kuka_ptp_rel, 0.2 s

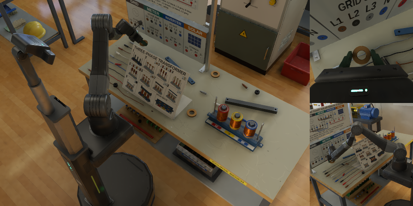R joints -37 63 65 -47 41 -90, 722 310 81, 54 -19 -82, -33 -94 -1, 58. Torso joints 528. Base. Camera -434 -912 1437, 45 45 -77, 66 -75 -5

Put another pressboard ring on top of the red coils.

PTP_REL {A1 1.99, A2 -3.41, A3 4.28, A4 0.08, A5 2.49, A6 4.90}
GRIP(45.7)
